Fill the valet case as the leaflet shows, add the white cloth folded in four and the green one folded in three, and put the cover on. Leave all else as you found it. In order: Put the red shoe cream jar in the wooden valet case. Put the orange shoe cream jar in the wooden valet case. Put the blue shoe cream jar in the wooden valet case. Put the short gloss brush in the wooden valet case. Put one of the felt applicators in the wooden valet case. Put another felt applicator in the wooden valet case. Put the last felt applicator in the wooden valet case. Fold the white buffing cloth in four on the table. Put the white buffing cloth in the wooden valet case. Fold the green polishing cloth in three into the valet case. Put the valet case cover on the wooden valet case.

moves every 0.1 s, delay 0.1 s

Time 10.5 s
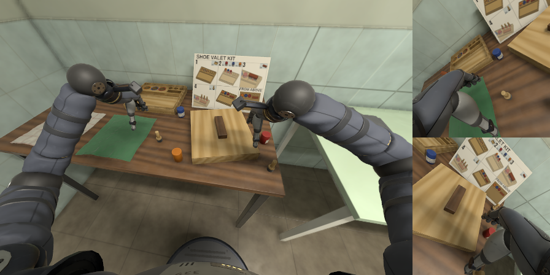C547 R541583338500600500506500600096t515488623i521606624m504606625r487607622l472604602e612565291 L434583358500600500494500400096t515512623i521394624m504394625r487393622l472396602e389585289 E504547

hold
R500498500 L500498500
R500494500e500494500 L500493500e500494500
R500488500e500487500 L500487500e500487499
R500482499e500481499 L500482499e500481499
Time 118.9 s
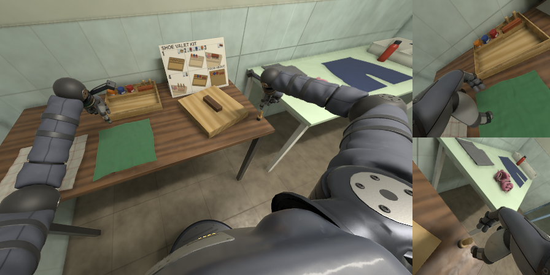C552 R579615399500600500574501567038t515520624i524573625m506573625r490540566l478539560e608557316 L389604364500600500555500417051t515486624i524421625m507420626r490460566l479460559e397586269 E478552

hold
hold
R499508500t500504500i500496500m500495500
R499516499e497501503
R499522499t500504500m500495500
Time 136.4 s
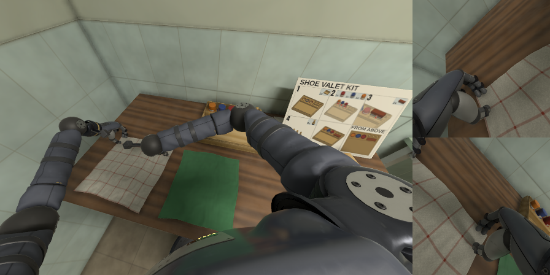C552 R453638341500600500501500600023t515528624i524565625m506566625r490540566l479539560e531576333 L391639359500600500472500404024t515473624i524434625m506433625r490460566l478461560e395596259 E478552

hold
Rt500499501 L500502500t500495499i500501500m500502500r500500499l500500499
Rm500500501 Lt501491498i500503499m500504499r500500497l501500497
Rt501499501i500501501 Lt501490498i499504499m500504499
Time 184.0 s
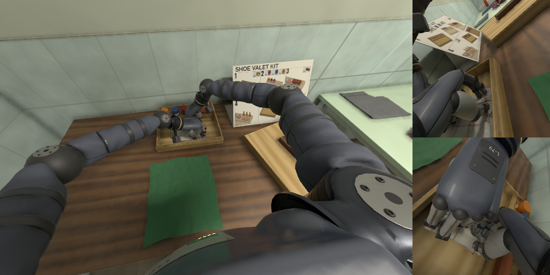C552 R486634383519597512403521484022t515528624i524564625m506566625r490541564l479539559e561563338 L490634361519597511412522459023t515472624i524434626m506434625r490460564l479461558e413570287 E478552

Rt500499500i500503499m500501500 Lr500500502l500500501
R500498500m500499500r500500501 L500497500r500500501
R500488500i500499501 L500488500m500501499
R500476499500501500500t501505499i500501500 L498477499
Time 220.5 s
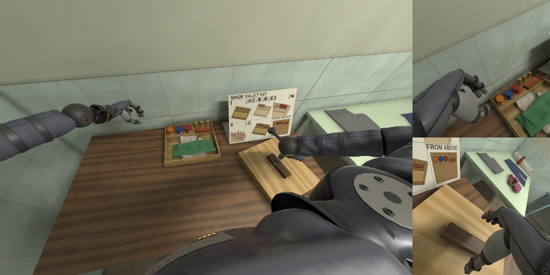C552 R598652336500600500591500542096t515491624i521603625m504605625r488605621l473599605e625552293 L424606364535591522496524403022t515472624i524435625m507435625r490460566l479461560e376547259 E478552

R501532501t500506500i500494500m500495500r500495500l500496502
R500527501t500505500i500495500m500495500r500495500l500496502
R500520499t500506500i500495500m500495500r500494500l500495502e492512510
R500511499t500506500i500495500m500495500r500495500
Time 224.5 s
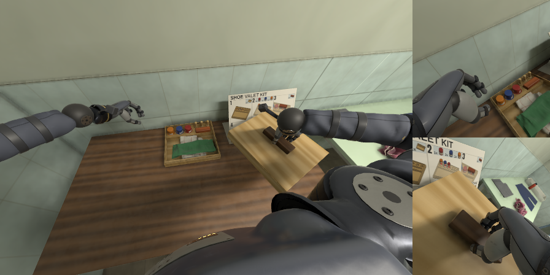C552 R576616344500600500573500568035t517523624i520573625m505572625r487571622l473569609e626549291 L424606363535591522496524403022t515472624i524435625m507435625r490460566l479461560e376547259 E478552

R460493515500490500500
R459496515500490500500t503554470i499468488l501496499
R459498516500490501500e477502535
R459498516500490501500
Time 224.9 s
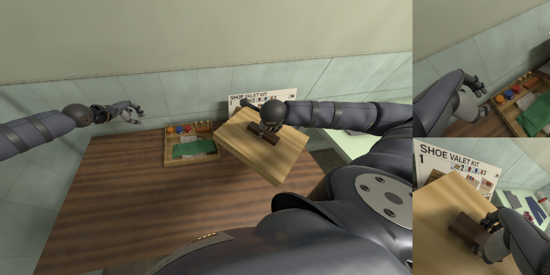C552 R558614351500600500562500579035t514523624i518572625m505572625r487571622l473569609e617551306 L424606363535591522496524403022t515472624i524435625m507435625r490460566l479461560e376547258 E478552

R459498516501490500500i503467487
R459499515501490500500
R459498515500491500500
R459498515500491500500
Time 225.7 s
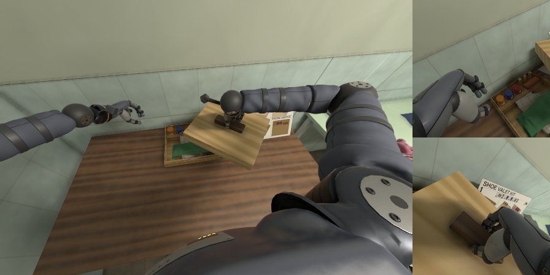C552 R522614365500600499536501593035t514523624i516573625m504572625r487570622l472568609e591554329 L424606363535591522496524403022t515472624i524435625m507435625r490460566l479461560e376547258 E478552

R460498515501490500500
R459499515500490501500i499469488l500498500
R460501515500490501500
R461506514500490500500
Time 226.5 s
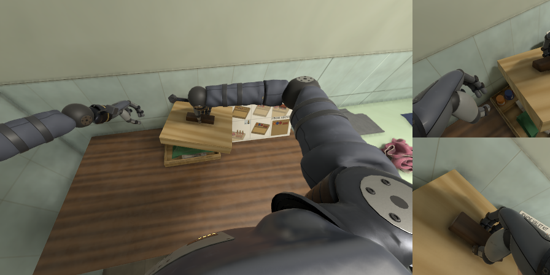C552 R490619378500600500508500600035t513523624i521572625m505572625r487572622l472567609e567557338 L424606363535591522496524403022t515472624i524435625m507435625r490460566l479461560e376547258 E478552

R477533509500489501500e482517500
R480534508500490501500e482517499
R482533507501491501500t507554470m499481493l501498500e483517498
R486527505501493500500e485514498
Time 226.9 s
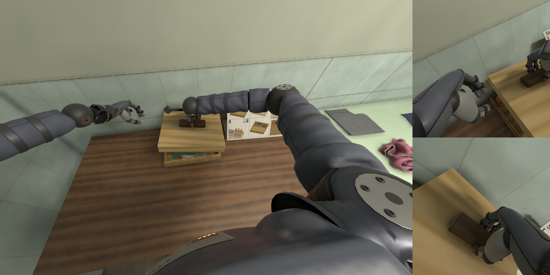C552 R478636382500600499490501599035t512523624i521572625m505572625r487573622l472568609e556566338 L424606363535591522496524403022t515472624i524435625m507435625r490460566l479461560e376547258 E478552

R491519503500495500500e490511498
R495508501e495505499
Rl501500500e498500500
hold
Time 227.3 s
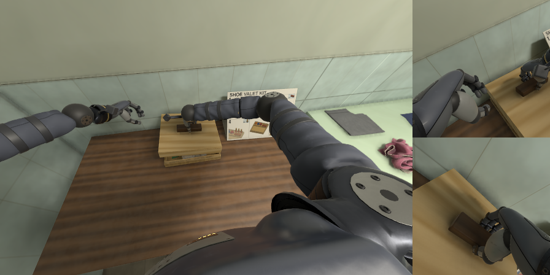C552 R475644384500600499483501599035t513523624i521572625m503572625r487572622l472568609e553569337 L424606363535591522496524403022t515472624i524435625m507435625r490460566l479461560e376547258 E478552

hold
hold
hold
R498502501501499498500
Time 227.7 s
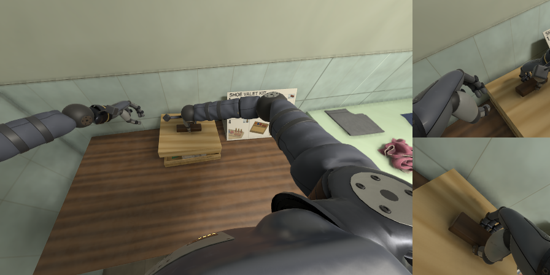C552 R475644384500600499484500599035t512523624i521572625m503572625r487572622l472568609e553569337 L424606363535591522496524403022t515472624i524435625m507435625r490460566l479461560e376547258 E478552

R495506502501499496500t508554470l502499500
R493509502500499494500
R493509502500499494500
R494508501501499494500
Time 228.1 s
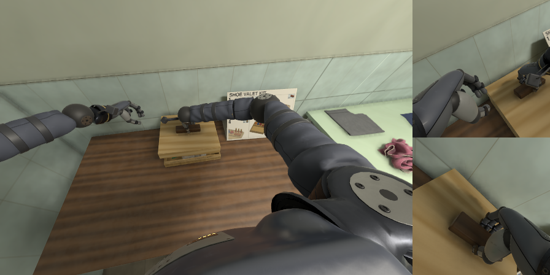C552 R472648385507600500482501598035t514523624i521572625m503572625r487572622l472567609e546571337 L424606363535591522496524403022t515472624i524435625m507435625r490460566l479461560e376547258 E478552

R496507501501499495500
R498507501
R500508500
R501506499
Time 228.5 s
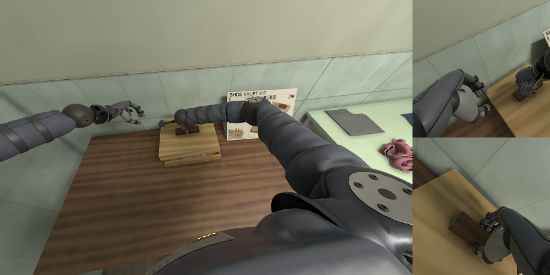C552 R471652386512599501481502598035t514523624i521572625m503572625r487572622l473567609e542573336 L424606363535591522496524403022t515472624i524435625m507435625r490460566l479461560e376547258 E478552

R502504498
R504501496
R507499494
R509498493
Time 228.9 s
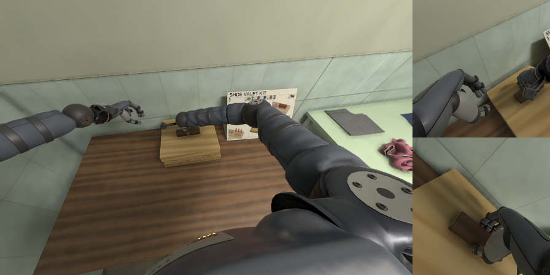C552 R473654384512599501481501598035t514523624i521572625m503572625r487572622l473567609e542574335 L424606363535591522496524403022t515472624i524435625m507435625r490460566l479461560e376547258 E478552

R509499494
R506501496501500501500e505498502
R504503497501501501500
R502503498502501502500t508554470r500489497l500501500
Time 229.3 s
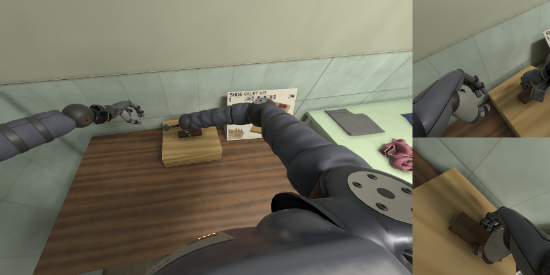C552 R475655382510599502481500598035t514523624i521572625m503572625r487572622l473567609e547573336 L424606363535591522496524403022t515472624i524435625m507435625r490460566l479461560e376547258 E478552

R500504499502500502500
R499504500
R499504501
hold
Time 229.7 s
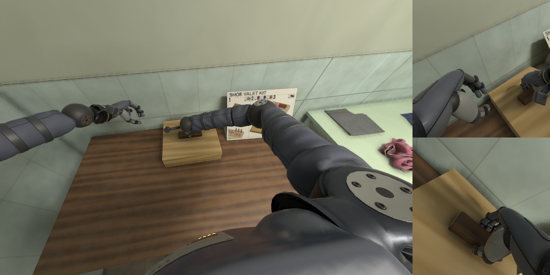C552 R475657383508600504481498598035t514522624i521572625m503572625r487572622l473567609e546575336 L424606364535591522496524403022t515472624i524435625m507435625r490460566l479461560e376547259 E478552

R500503500
hold
hold
R500499501
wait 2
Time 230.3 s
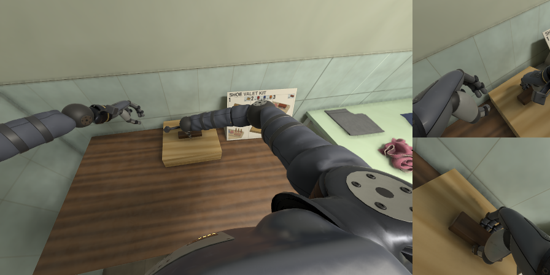C552 R475657383509600504481498598035t514522624i521572625m503572625r487572622l473567609e546575336 L424606363535591522496524403022t515472624i524435625m507435625r490460566l479461560e376547259 E478552

hold
R500498500500500500500
hold
hold
hold
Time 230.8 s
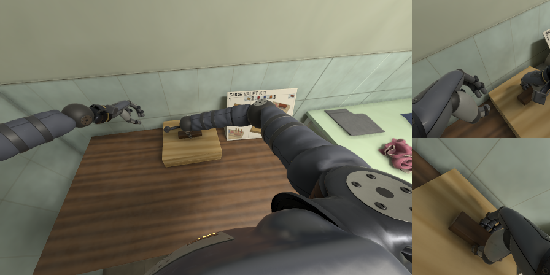C552 R475657383509600504480498598035t514522624i521572625m503572625r487572622l473567609e547575335 L424606363535591522496524403022t515472624i524435625m507435625r490460566l479461560e376547258 E478552

hold
R500500500t504531490i500483496m501490497r501494498l499500500
Rt501500500i500499500m500499500r500499500l500499500
Rt500499500i500502500m500502500r500502500l500502500
R500500499t500498500i500503500m499503500r500503500l500504500
Rt500498500i500504500m500504500r500504500l500505500
Rt500492499i500507500m500507500r500507500l500511500
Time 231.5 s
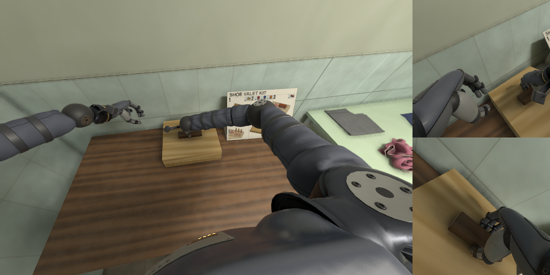C552 R475657383509600504481498598041t514519624i521575626m503574626r487574622l473568609e546575335 L424606363535591522496524403022t515472624i524435625m507435625r490460566l479461560e376547258 E478552

Rt500487500i500514500m501513500r500513500l500517500
Rt501490500i500509500m501509500r501509500
Rt501496500i500503499m501504499
Rl500502500
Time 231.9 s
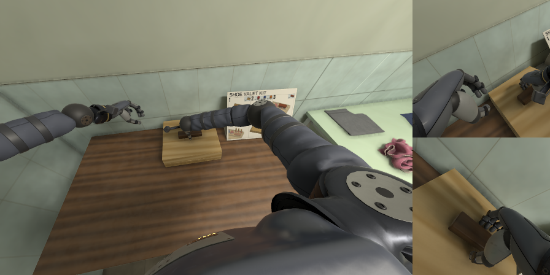C552 R475657383509600504481498598064t515507624i521586625m504586625r487586622l473587609e546575335 L424606363535591522496524403022t515472624i524435625m507435625r490460566l479461560e376547258 E478552

R500497500m500499500
R500490499500501501500
R500480498
R501470497
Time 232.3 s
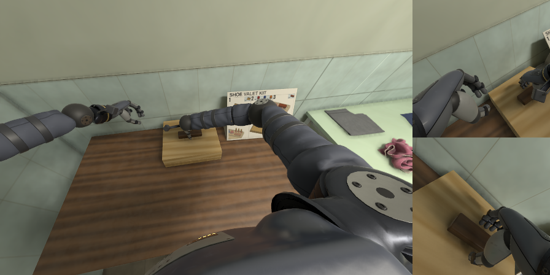C552 R475652383508600504482498598063t515508624i521585625m504585625r488586622l472588609e548573336 L424606363535591522496524403022t515472624i524435625m507435625r490460566l479461560e376547258 E478552

R502462493e512479506
R502459487e513477506
R503461484e514480504
R504465484e512482503
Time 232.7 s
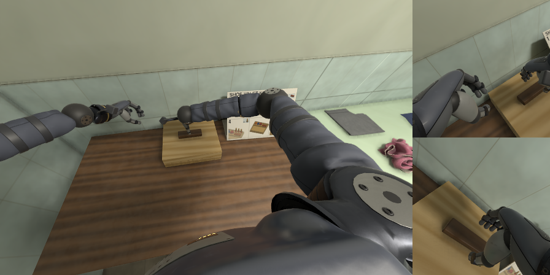C552 R476635378508600504482497598063t515508624i521585625m504585625r488586622l472588609e554564338 L424606363535591522496524403022t515472624i524435625m507435625r490460566l479461560e376547259 E478552

R503471486
R502479490
R500487494
hold
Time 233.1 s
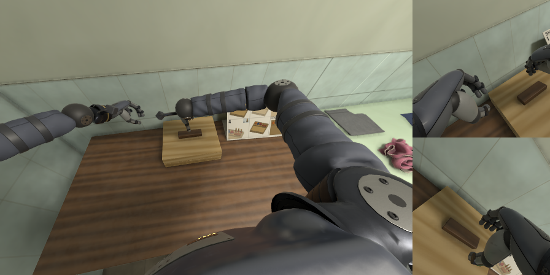C552 R477626373508600504482498598063t515508624i521585625m504585625r488586622l472588609e557560339 L424606363535591522496524403022t515472624i524435625m507435625r490460566l479461560e376547259 E478552

R500499499
hold
hold
hold
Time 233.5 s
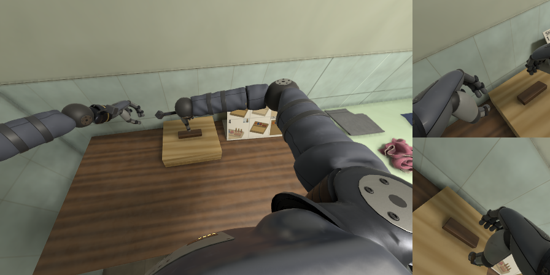C552 R477625373508600504482498598063t515508624i521585625m504585625r488586622l472588609e557559339 L424606363535591522496524403022t515472624i524435625m507435625r490460566l479461560e376547258 E478552

hold
hold
hold
hold
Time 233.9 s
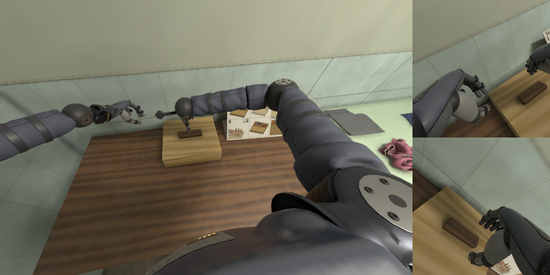C552 R477625373508600504482498598063t515508624i521585625m504585625r488586622l472588609e557559339 L424606363535591522496524403022t515472624i524435625m507435625r490460566l479461560e376547258 E478552

R500500500
done
